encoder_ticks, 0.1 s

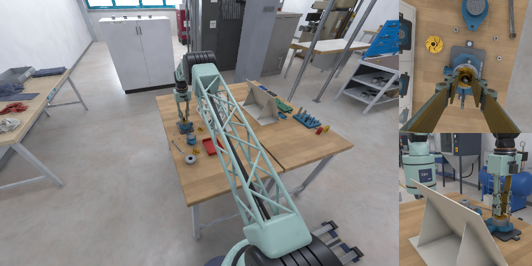R joints 3 69 51 0 60 -3, 1080 -48 111, 0 0 -100, 0 100 0, 32. Torso joints 281. Camera 59 182 858, 70 -25 -66, -34 -94 0
2078,2830,2629,2049,2735,2016,32,281

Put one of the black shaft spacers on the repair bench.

2078,2829,2633,2049,2731,2016,32,281
